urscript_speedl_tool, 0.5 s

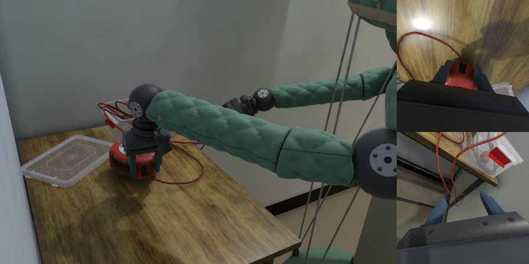R 81 565 1216, -86 46 -21, -49 -68 55, 78. L -125 506 807, -9 98 19, -91 -1 -40, 54. Camera 1326, 1 44 90, 100 -3 0

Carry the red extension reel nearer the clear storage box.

speedl(in_tool([0.002, -0.103, 0.056, -0.09, 0.02, 0.63]), a=5) # right
rq_move(101) # right
speedl(in_tool([0.005, -0.037, 0.044, -0.10, 0.01, -0.48]), a=5) # left
rq_move(186) # left
